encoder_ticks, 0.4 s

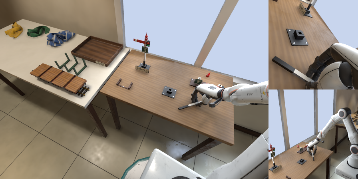R joints 5 23 118 55 38 -119, 591 73 21, -1 0 -100, 66 76 0, 10, tips 22 49 177, 34 80 179, 9 80 178, -14 57 94, -31 56 85. Torso joints 480. Base. Camera 4 195 738, 52 31 -80, 52 -85 0
2109,2315,3390,2678,2482,695,10,22,49,177,34,80,179,9,80,178,-14,57,94,-31,56,85,480,0,0,2048

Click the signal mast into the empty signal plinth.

2109,2317,3392,2683,2480,688,0,25,78,166,31,67,173,8,67,171,-14,57,90,-30,57,81,480,0,0,2048
